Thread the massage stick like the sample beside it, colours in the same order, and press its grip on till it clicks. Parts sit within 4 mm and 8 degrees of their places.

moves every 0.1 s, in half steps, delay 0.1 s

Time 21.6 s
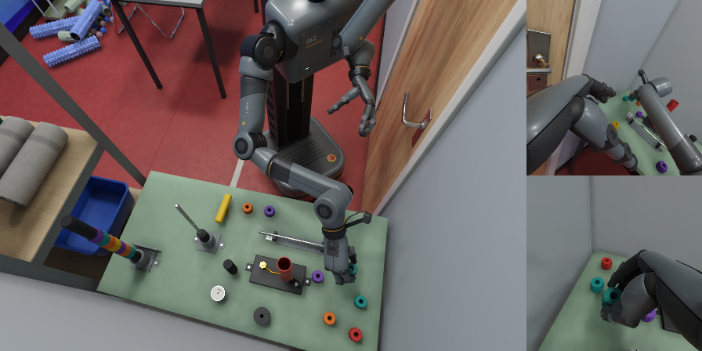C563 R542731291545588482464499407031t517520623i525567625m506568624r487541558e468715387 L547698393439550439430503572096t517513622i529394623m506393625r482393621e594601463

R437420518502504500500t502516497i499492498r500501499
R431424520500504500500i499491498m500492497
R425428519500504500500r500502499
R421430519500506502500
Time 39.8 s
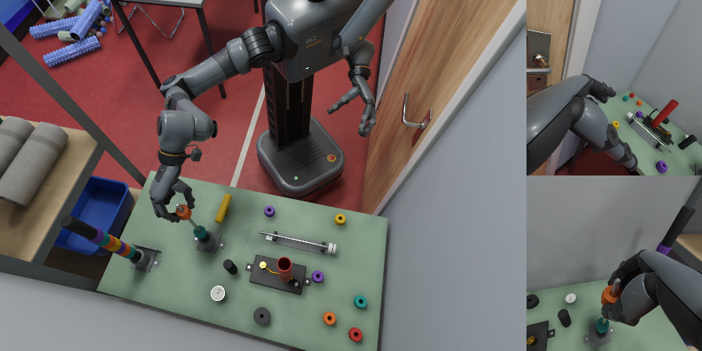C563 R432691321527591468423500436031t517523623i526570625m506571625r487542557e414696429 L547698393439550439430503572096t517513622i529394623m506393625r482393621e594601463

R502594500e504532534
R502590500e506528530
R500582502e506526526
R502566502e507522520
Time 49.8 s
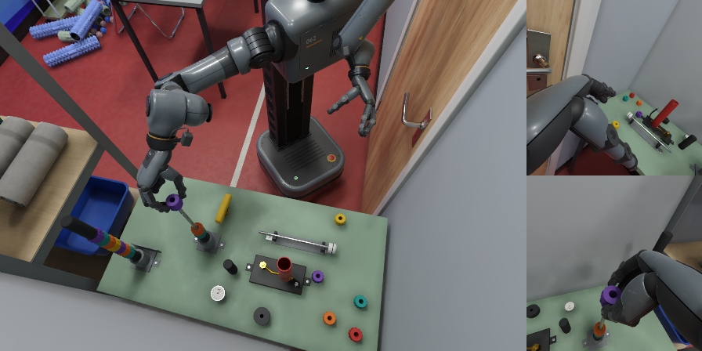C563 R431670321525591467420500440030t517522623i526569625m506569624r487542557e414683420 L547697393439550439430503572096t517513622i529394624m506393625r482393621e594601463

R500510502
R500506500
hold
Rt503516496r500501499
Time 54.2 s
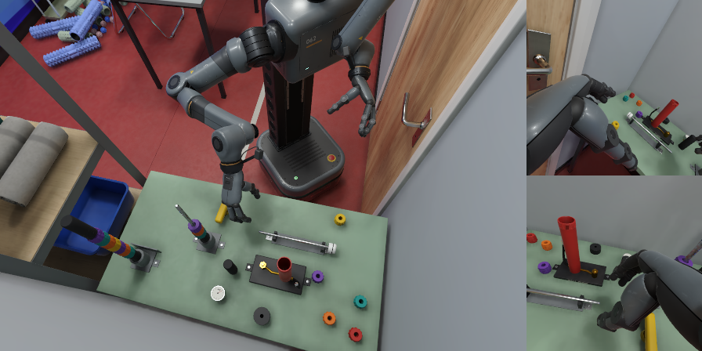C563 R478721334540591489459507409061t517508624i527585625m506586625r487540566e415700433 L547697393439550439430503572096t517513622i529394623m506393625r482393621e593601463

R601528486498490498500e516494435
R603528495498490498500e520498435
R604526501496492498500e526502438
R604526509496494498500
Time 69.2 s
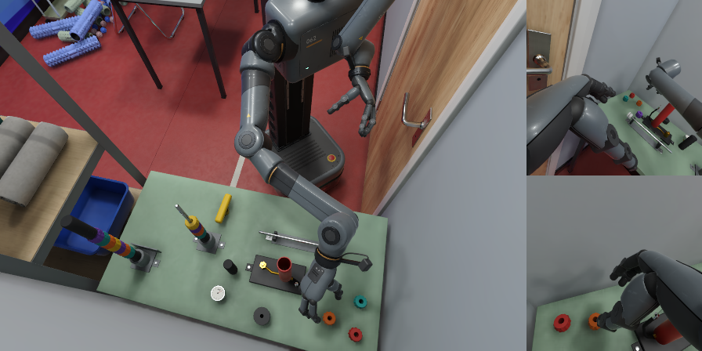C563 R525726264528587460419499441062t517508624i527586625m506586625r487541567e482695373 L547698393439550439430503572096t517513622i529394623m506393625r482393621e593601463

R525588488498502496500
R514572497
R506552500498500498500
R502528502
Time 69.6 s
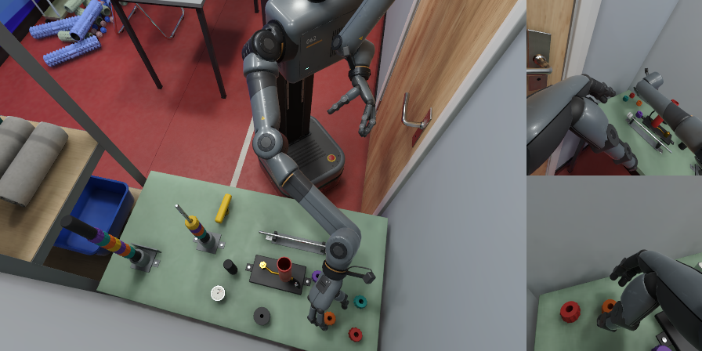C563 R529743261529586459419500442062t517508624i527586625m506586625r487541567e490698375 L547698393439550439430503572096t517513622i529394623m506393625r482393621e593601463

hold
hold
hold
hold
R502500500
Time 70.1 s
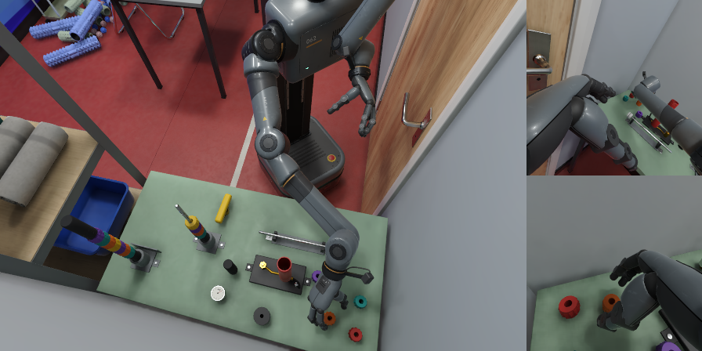C563 R529745262530586458419500442062t517508624i527586625m506586625r487541567e491699375 L547698393439550439430503572096t517513622i529394623m506393625r482393621e594601463

R498512498t500504500i500497500m500495500
R492534494
R490546493i500497500
R494546496t500503500i500496500
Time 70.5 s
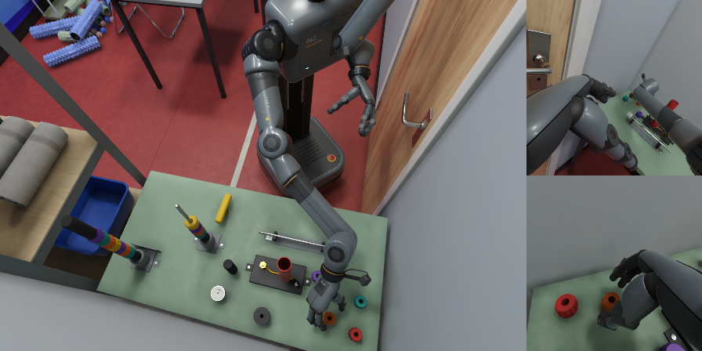C563 R528750261530586459419500442056t517511624i527584625m506582625r487541567e493699376 L547697393439550439430503572096t517513622i529394624m506393625r482393621e594601463

R498532500t500503500i500499500m500498500
Rt500501500i500499500m500499500
Rt500503500i500498500m500498500
Rt500500499i500499500m500501500
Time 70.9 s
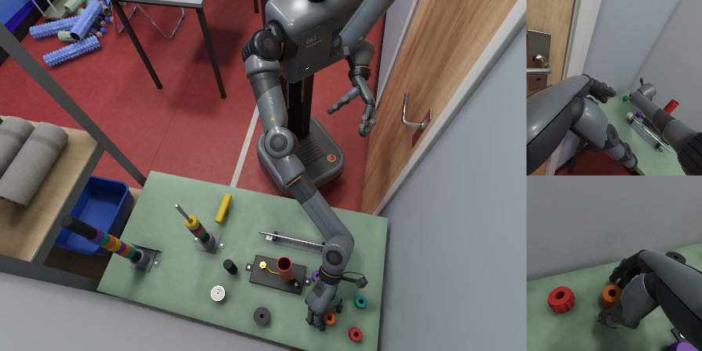C563 R528755260530586459419500442051t517513624i527581625m506580625r487541567e497701377 L547697393439550439430503572096t517513622i529394623m506393625r482393621e594601463

Rm500501500
R498500500t500499500
Rt500503501i500497500m500497500
Rt500505501i500495500m500495500
Rt500505500i500495500m500495500
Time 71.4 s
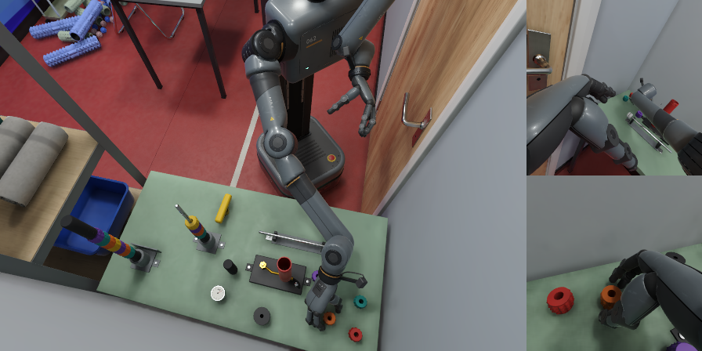C563 R527755260530586459419500442046t517516624i526578625m506578625r487541567e497701377 L547698393439550439430503572096t517513622i529394623m506393625r482393621e594601463

Rt500505500i499494500m500495500
Rt500505500i499493500m500495500
Rt500504500i499493500m500495500
Rt500505500i499493500m500494500
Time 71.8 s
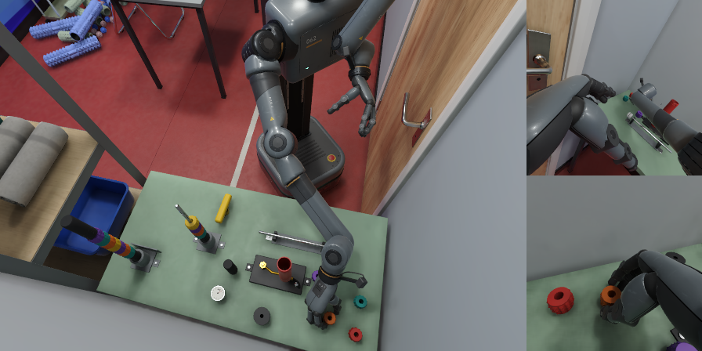C563 R527755260530586459419500442034t517521624i526571625m506572625r487541567e497701377 L547698393439550439430503572096t517513622i529394624m506393625r482393621e594601463

Rt500500499i500498500m500495500
Ri500499499m500494499
Rt500508499i499494499m500498499
Rt501515497i499491498m500497498r500500497
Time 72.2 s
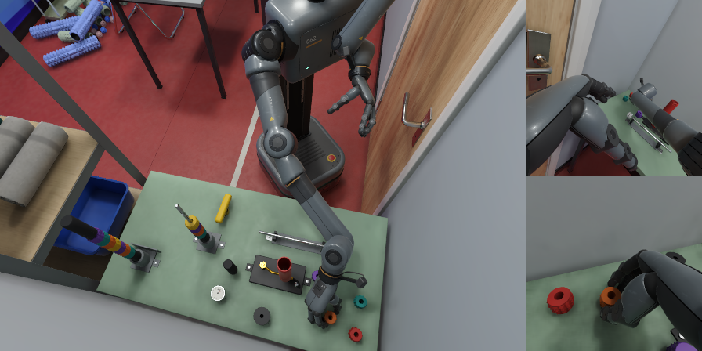C563 R527755260530586459419500442033t517519624i526569625m506568625r487541567e497701377 L547698393439550439430503572096t517513622i529394623m506393625r482393621e594601463

Rt501516497
R500496500m500496498r500500497
R502484500t502513498r500500497
R500466500r500500497
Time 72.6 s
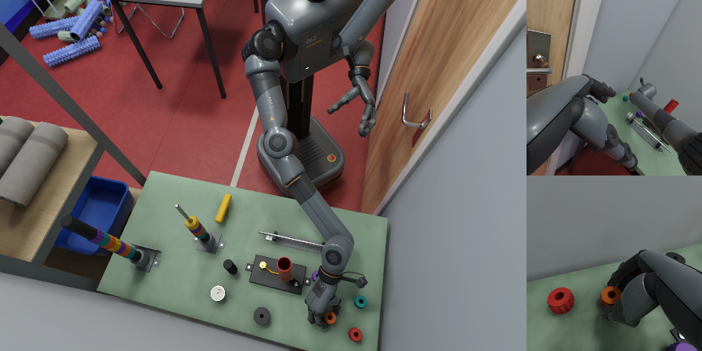C563 R527755260530586459419500442031t516521623i526569625m506569624r487541563e497701377 L547698393439550439430503572096t517513622i529394624m506393625r482393621e594601463

R496440500500502500500r500500497
R492418503
R482404507500502500500r500501497e441478486
R469400512t502515497i499491498m500495499e433474488
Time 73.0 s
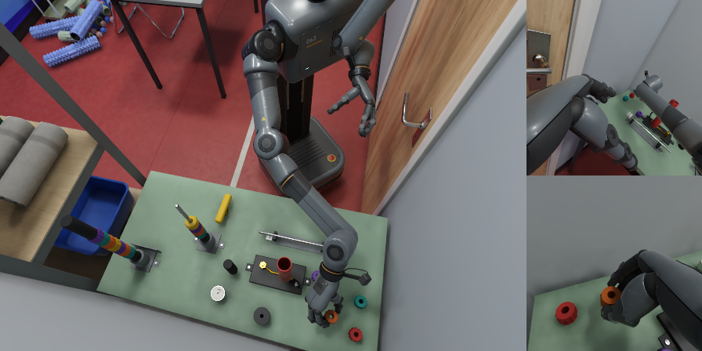C563 R526741261529586458418500443031t516521624i525569625m506568624r487541560e490699375 L547698393439550439430503572096t517513622i529394623m506393625r482393621e594601463

R457402519t502516497i499490498m500494499r500501498
R446408525502502500500t502518496i499489497m500493498r500501498
R436414526
R432420530r500501499
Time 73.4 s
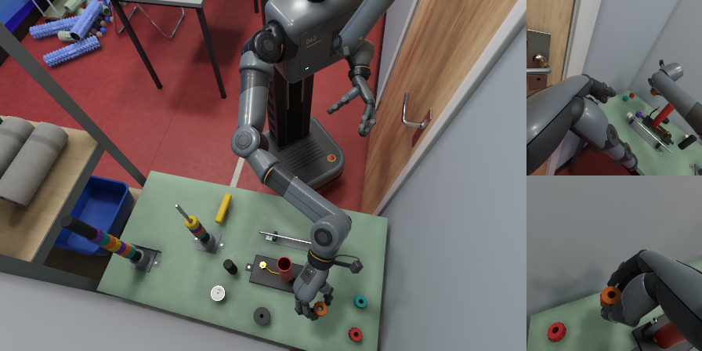C563 R516719265528586458417500444031t516521624i525569625m506568624r487542557e474694374 L547697393439550439430503572096t517513622i529394624m506393625r482393621e594601463

R428424533500502500500m500494498
R425428537e423474519
R423432541
R421436543
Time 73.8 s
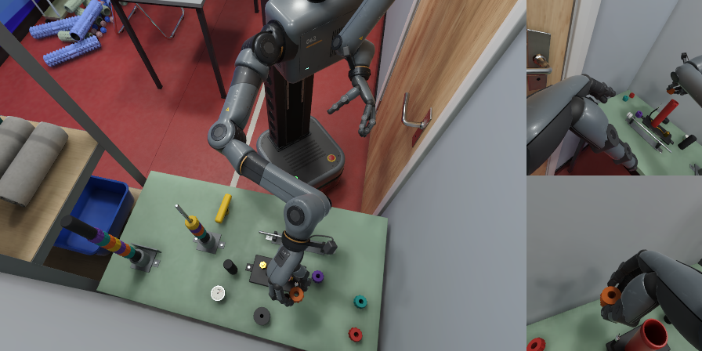C563 R500703273528586457417499445030t516521624i525569625m506568624r486543556e458690377 L547698393439550439430503572096t517513622i529394623m506393625r482393621e594601463

R419442547
R417448551502502498500
R416450553
R416452555500502500500e428464556
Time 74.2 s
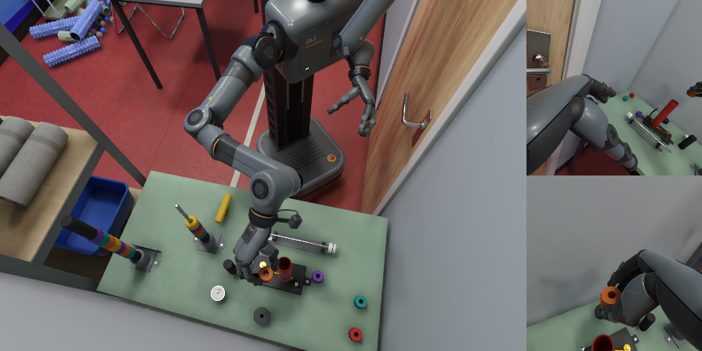C563 R480689285528586457416500445030t516521624i525569625m506568624r486543556e437683388 L547698393439550439430503572096t517513622i529394623m506393625r482393621e594601463

R416454559
R420454563
R422454563
R422456563
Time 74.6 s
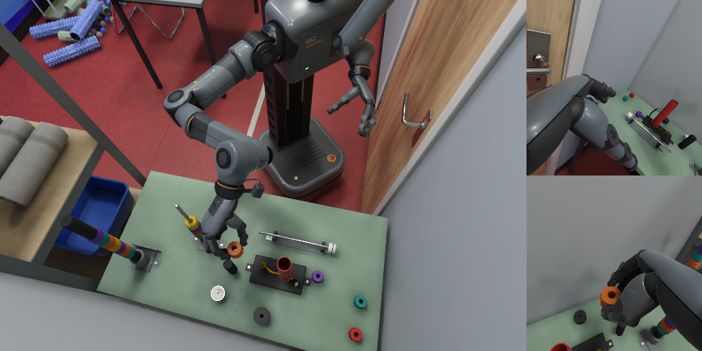C563 R463679298528586456416499445030t516521624i525569625m506568624r486543556e424679401 L547697393439550439430503572096t517513622i529394623m506393625r482393621e594601463

R420456563502502500500
R418456563
R418458565
R420464565
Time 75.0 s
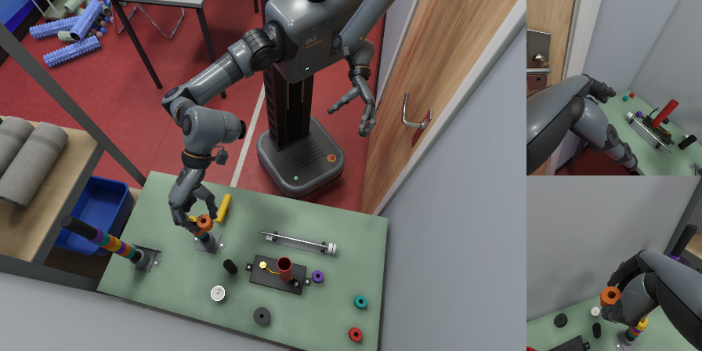C563 R446669312527586456416499446030t516521624i525569625m506568624r486543556e421687409 L547697393439550439430503572096t517513622i529394623m506393625r482393621e594601463

R428472556t503518496
R439486540
R457504521
R474516506
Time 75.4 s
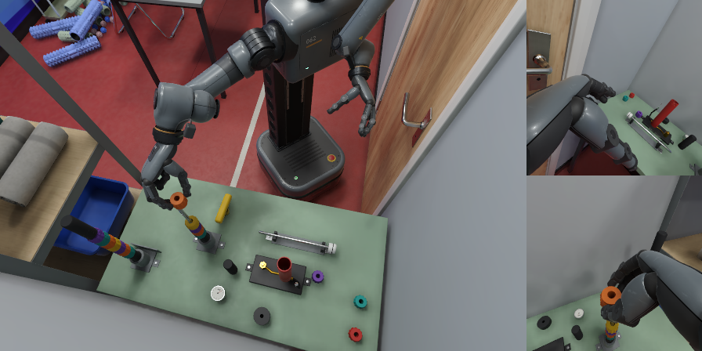C563 R434665321527586457416500446030t517521624i525569625m506568624r486543556e420692413 L547697393439550439430503572096t517513622i529394623m506393625r482393621e594601463

R490514497
R498506498
hold
hold
hold
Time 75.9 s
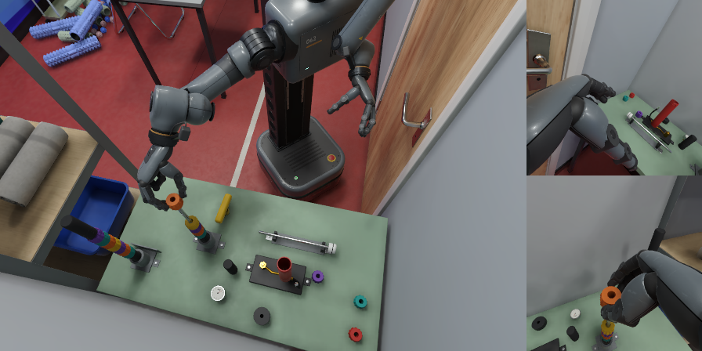C563 R432667321527586457416500446030t517521624i525569625m506568624r486543556e420694414 L547697393439550439430503572096t517513622i529394623m506393625r482393621e594601463

R498500502
R498502502
R496508502
R496510500
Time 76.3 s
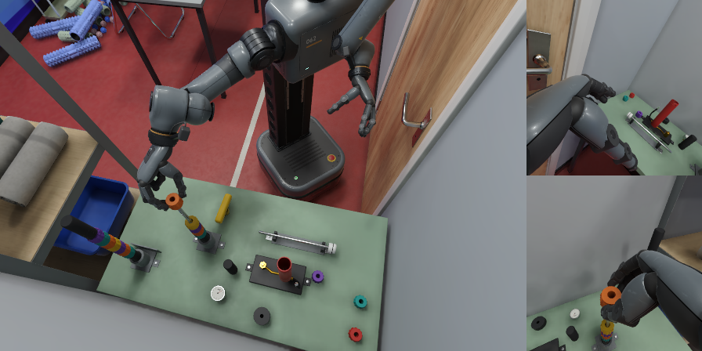C563 R431668322527586457416500446030t517521624i525569625m506568624r486543556e420695415 L547697393439550439430503572096t517513622i529394623m506393625r482393621e594601463

R498510500e495500510
R498510500e495500510
R500510500e500504504
R502510500
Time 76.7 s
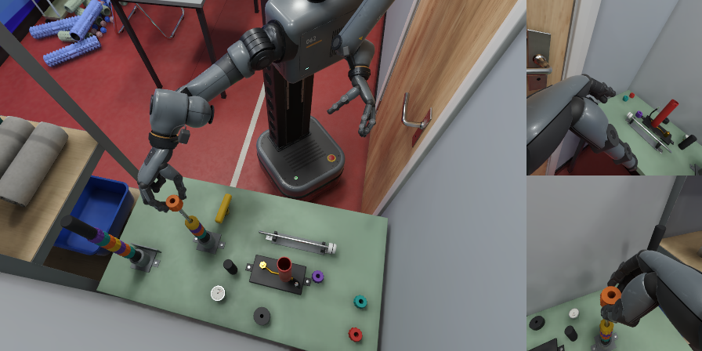C563 R430670321527586457416500446030t517521624i525569625m506568624r486543556e419695416 L547698393439550439430503572096t517513622i529394623m506393625r482393621e594601463

hold
hold
hold
R500518502
R500538502
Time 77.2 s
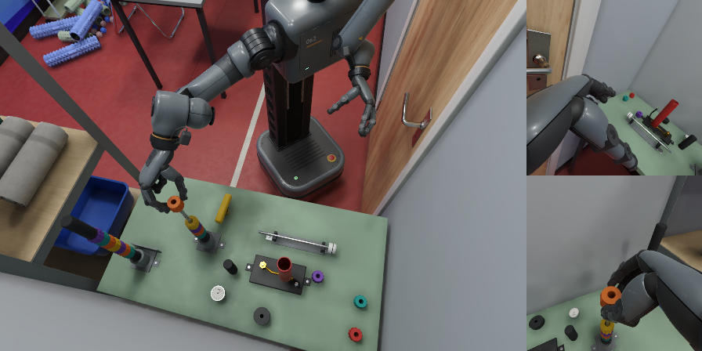C563 R431671321527586457416500446030t517521624i525569625m506568624r486543556e419696417 L547697393439550439430503572096t517513622i529394624m506393625r482393621e594601463

R500558500
R500570500
R500576502e504536538
R502574502
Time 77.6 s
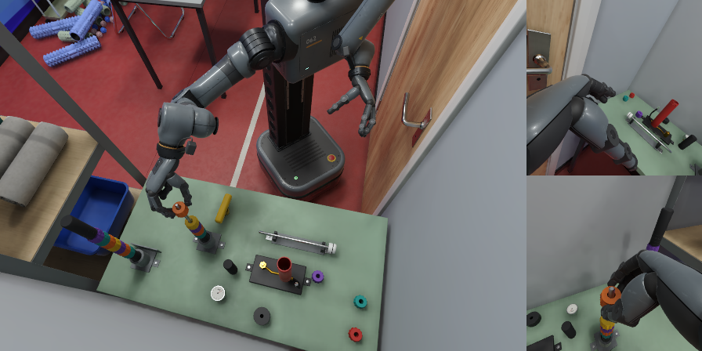C563 R431683321527586457416500446030t517521624i525569625m506568624r486543556e420703422 L547698393439550439430503572096t517513622i529394623m506393625r482393621e594601463

R500562502
R500546500t502513497i499492498m500495498
R500528500t501505499i500497499m500498499
R500512500t500499500i500501500m500501500
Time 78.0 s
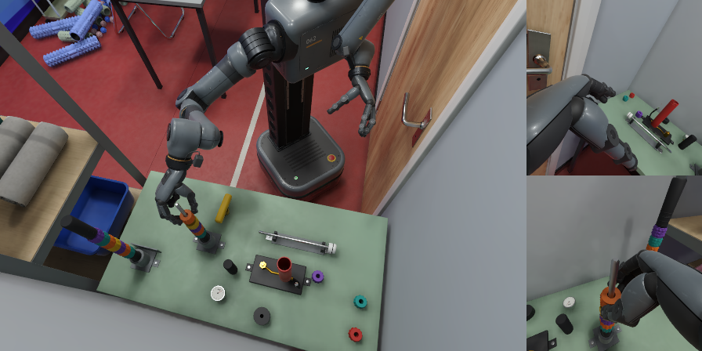C563 R431697322527586457416500446031t517521624i525569625m506568624r486543556e421709428 L547697393439550439430503572096t517513622i529394624m506393625r482393621e594601463

Rt500499500i500501500m500502500
Rt500498500i500502500m500502500
Rt500498500i500502500m500502500
R502498500t500495500i501507500m500506500r500499502
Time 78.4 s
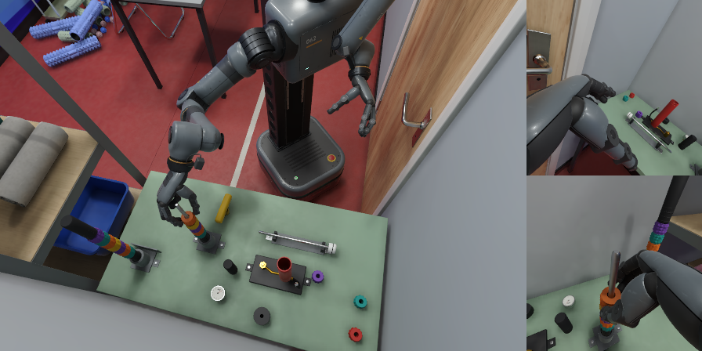C563 R431698322527586457416500446035t517519624i526571625m506570624r486543556e422710429 L547697393439550439430503572096t517513622i529394623m506393625r482393621e594601463

Rt500491500i501511500m500511500r500499505
Ri501510499m500511500r500497506
R500500500t500496500r500498506
Ri500502500r500499505
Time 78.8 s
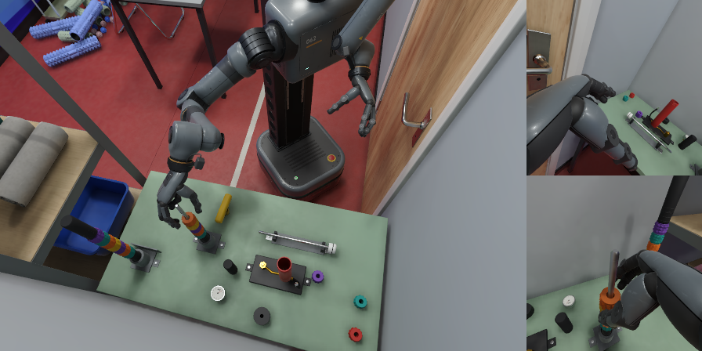C563 R431698321527586457416500446054t517511624i527582625m506581624r487541562e422710429 L547698393439550439430503572096t517513622i529394624m506393625r482393621e594601463

R498500506t500497500i500503500m500504500r500500504
R491498515500498500500i500503500
R486492533502496502500
R487484549502494502500
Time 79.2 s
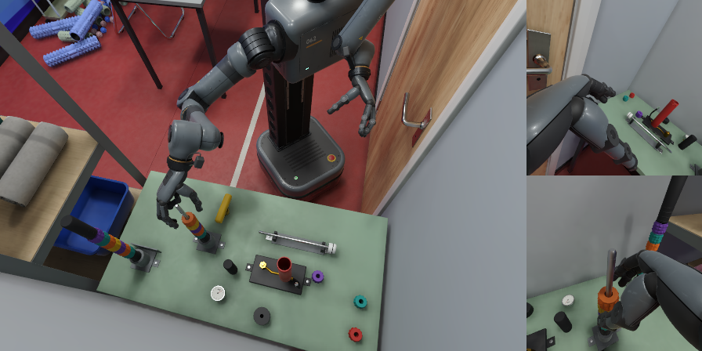C563 R430698324528586457416500445061t517508624i527585625m506585624r487540566e422711432 L547698393439550439430503572096t517513622i529394623m506393625r482393621e594601463

R506476559502492502500e496504534
R538468559502488502500e494498524
R567466544502488502500
R589470524504488502500
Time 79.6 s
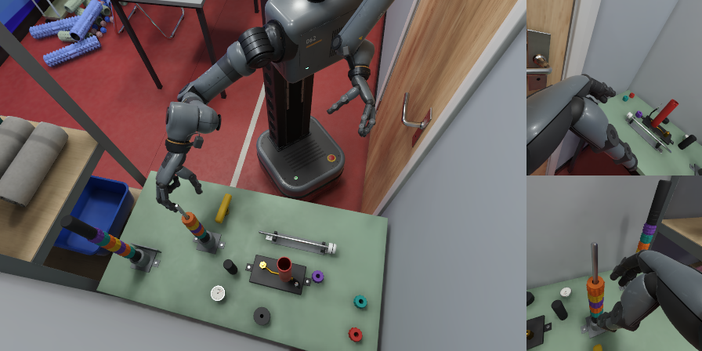C563 R432693335529587460420499441062t517508624i527586624m506586624r487540567e421712437 L547697393439550439430503572096t517513622i529394624m506393625r482393621e594601463

R598476500504488502500
R599482480504488502500
R598490464502488502500e496458438
R595496454502488502500e498452436
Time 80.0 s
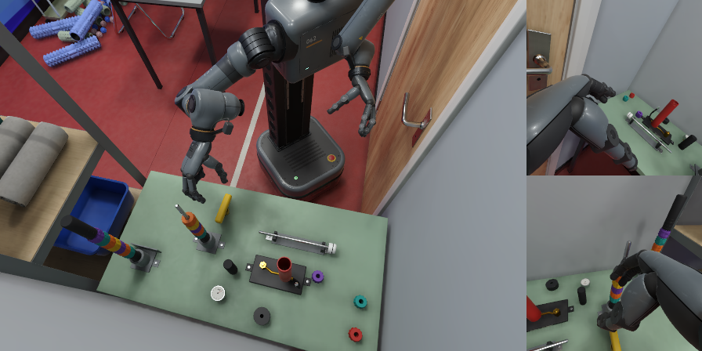C563 R452688336530588464425499434062t517508624i527586624m506586624r487540567e420708428 L547697393439550439430503572096t517513622i529394624m506393625r482393621e594601463

R590500448502488500500e504452434
R588504441500490498500e508452436
R586508439500490500500
R586510435500490500500
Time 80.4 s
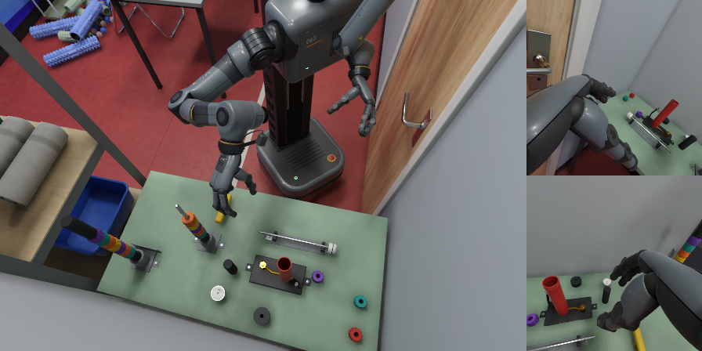C563 R473688325532589468431499428062t517508624i527586624m506586624r487540567e421696414 L547698393439550439430503572096t517513622i529394624m506393625r482393621e593601463

R586512433500490498500
R584516433500492498500
R580520435498492498500
R580526435498492498500
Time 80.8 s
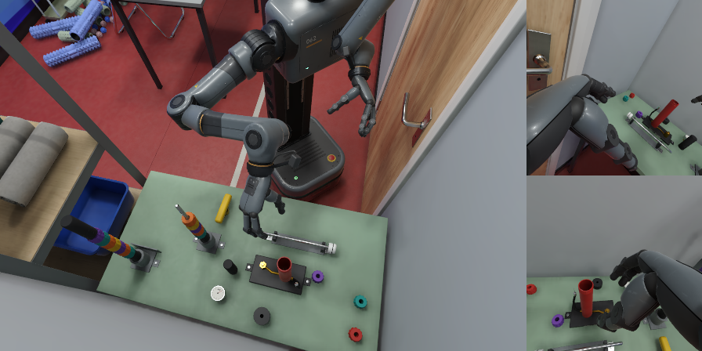C563 R491691312533590471436499423062t517508624i527586624m506586624r487540567e427685399 L547697393439550439430503572096t517513622i529394623m506393625r482393621e593601463

R580532437498492496500
R582538439498492496500
R582544441498492498500
R580552445498494498500
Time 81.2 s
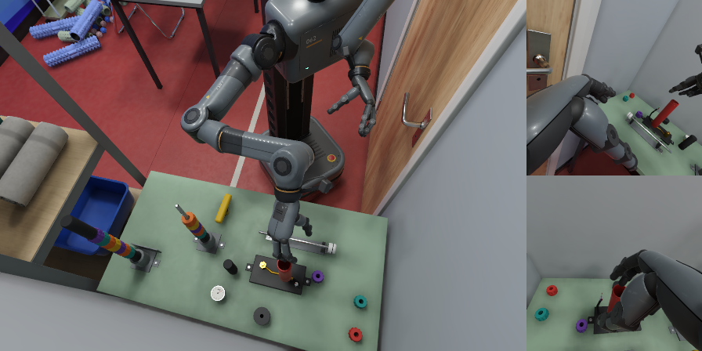C563 R508698298536589473440500420062t517508624i527586624m506586624r487540567e440687387 L547697393439550439430503572096t517513622i529394623m506393625r482393621e593601463

R575562451498494496500
R571570454496494496500
R567576458e557528484
R562582464496496496500
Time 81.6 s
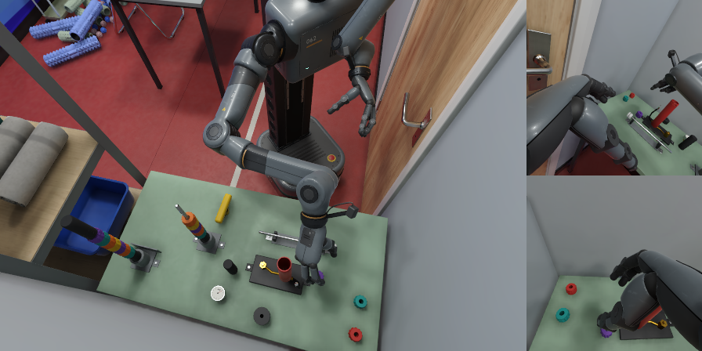C563 R526713286538589474444500417062t517508624i527586624m506586624r487540567e458695379 L547698393439550439430503572096t517513622i529394624m506393625r482393621e593601463

R556584470496496496500
R554588473496496496500
R552588475496496496500
R548584477496498496500
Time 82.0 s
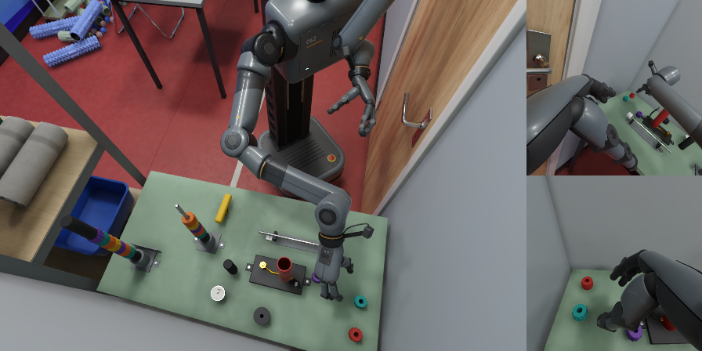C563 R537728280541587474445500416062t517508624i527586624m506586624r487540567e467700378 L547697393439550439430503572096t517513622i529394623m506393625r482393621e594601463

R537570480
R527552486498498498500
R517530491498498498500e520502499
R508512497498500498500
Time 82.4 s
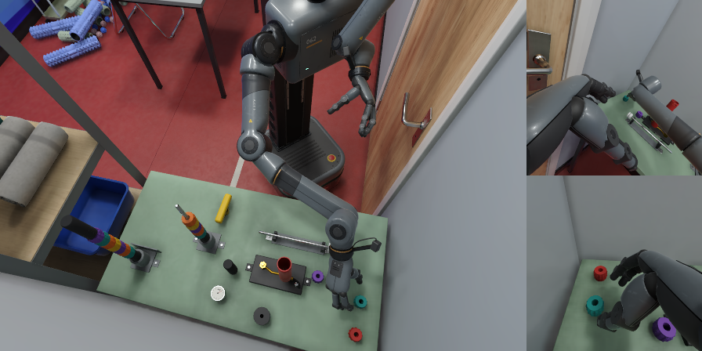C563 R545744275543586473447500415062t517508624i527586624m506586624r487540567e478704378 L547698393439550439430503572096t517513622i529394623m506393625r482393621e594601463

hold
R500502502
hold
hold
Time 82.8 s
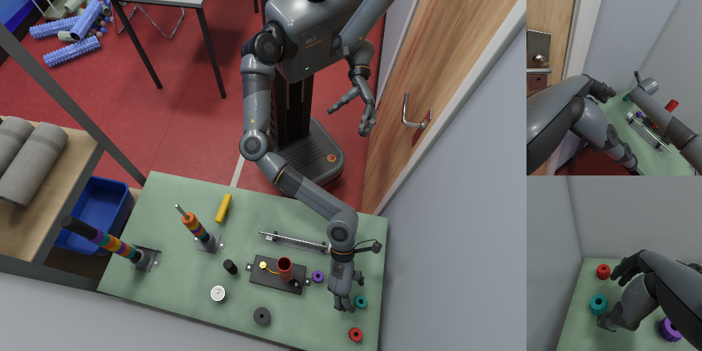C563 R546745275544586472447500415062t517508624i527586624m506586624r487540567e478704378 L547698393439550439430503572096t517513622i529394623m506393625r482393621e594601463

hold
R502500500
R504500500
hold
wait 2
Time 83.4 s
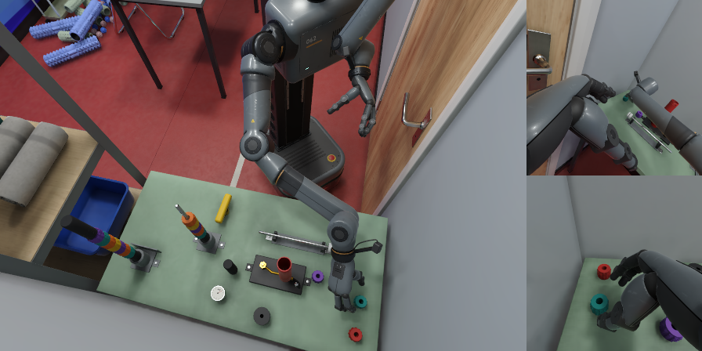C563 R546745275544586472447500415062t517508624i527586624m506586624r487540567e479704378 L547698393439550439430503572096t517513622i529394624m506393625r482393621e594601463

R508514497
R517528491t500503500i500496500m500497500
R519536489t500505500i499495500m500495500
R521538487t500501500i500499500m500499500
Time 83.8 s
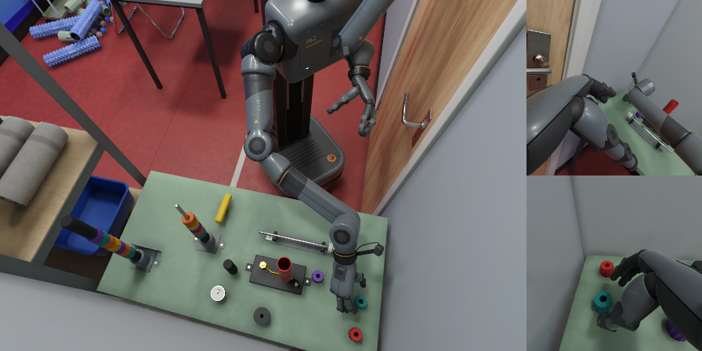C563 R548749273544586473447500415059t517509624i527584624m506585624r487540567e482705378 L547697393439550439430503572096t517513622i529394623m506393625r482393621e594601463

R517532489t500505500i500498500m500498500
R510522493t500501500m500498500
R502510496t500503500i500498500m500498500
R500504500t500509499i500494500m500495499r500500498
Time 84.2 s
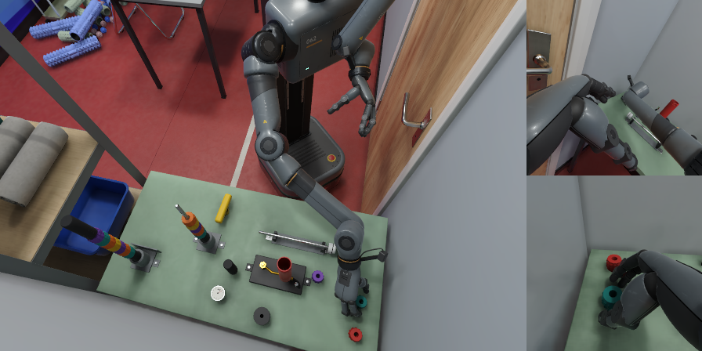C563 R552756271544586473447500415052t517512624i527581624m506581624r487540567e490705378 L547697393439550439430503572096t517513622i529394624m506393625r482393621e594601463

Rt500502500i500498500m500499500r500501500
Rt500498500i500501500r500500501
Rt500501500i500498500m500498500
Rt500504500i500495500m500495500
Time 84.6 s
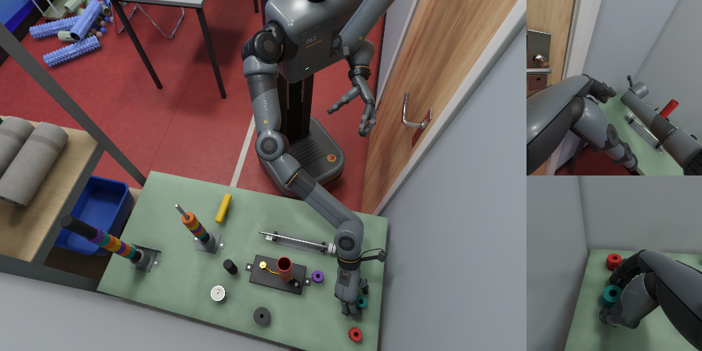C563 R552756271544586472447500415048t517515624i527579625m506580624r487540567e490706379 L547698393439550439430503572096t517513622i529394623m506393625r482393621e594601463

hold
Rt500504500i500495500m500496500
Rt500504500i500495500m500496500
Rm500496500
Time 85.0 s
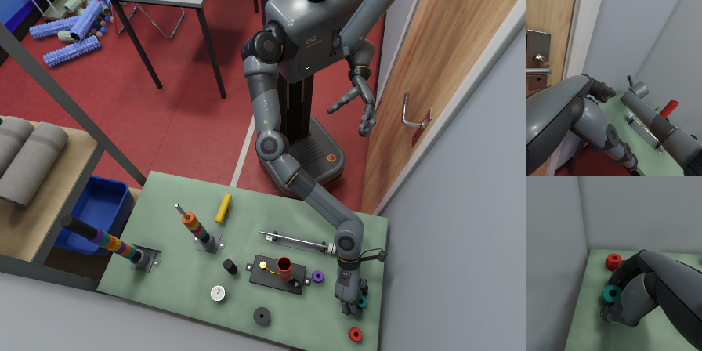C563 R552756271544586472447500415037t517520624i526573625m506574624r487540567e490706379 L547698393439550439430503572096t517513622i529394623m506393625r482393621e594601463

R502498500t500504500i500495500m500496500
Rt500499500i500501500m500496500
Rt500504500i500499500m500499500r500500499
Rt501510498i500496499m500497499r500500497
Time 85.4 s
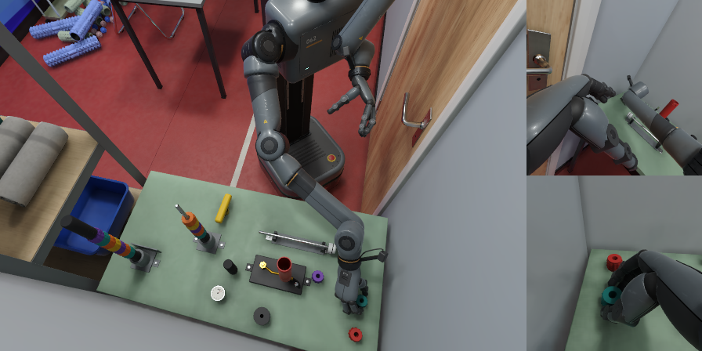C563 R552756271544586472447500415034t517520624i526571625m506571625r487540567e490706379 L547698393439550439430503572096t517513622i529394624m506393625r482393621e594601463

Rt501515497i499493499m500496499
Rt501511498i500495499r500500497
R500498500t501511498i499493499m500494498r500500497
R500484502r500500497
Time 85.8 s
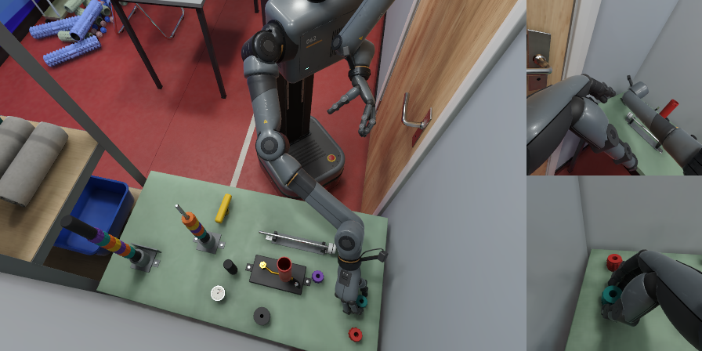C563 R552756271544586472447500415031t517523623i526571625m506571625r487540564e490706379 L547697393439550439430503572096t517513622i529394623m506393625r482393621e594601463

R496466502500502500500t501512498r500500497
R486444505500506500500m500494498r500500497
R477426511500506500500t501513497
R465414518500508500500t501514497i499492498m500493498r500501497e440480492
